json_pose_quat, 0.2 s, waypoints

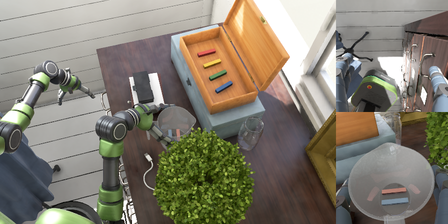R 575 -282 1051, 30 -80 -52, -94 -35 0, 126, tips 0 -74 146, 12 73 147, -12 73 147. L 721 222 754, 1 0 -100, 47 -88 1, 126, tips 0 75 145, 12 -74 147, -12 -74 147. Camera 3 -452 2152, 48 16 -86, 31 -95 0
{"right": {"position": [0.575, -0.282, 1.051], "rotation": [0.281, 0.716, -0.497, 0.403], "gripper": 0.126, "thumb": [0.000, -0.074, 0.146], "index": [0.012, 0.073, 0.147], "middle": [-0.012, 0.073, 0.147]}, "left": {"position": [0.721, 0.222, 0.754], "rotation": [0.003, 0.970, 0.243, 0.004], "gripper": 0.126, "thumb": [0.000, 0.075, 0.145], "index": [0.012, -0.074, 0.147], "middle": [-0.012, -0.074, 0.147]}}

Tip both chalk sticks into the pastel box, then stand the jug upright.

{"right": {"gripper": 0.117, "thumb": [0.000, -0.067, 0.146], "index": [0.012, 0.066, 0.147], "middle": [-0.012, 0.066, 0.147]}, "left": {"rotation": [0.003, 0.970, 0.243, 0.005]}}
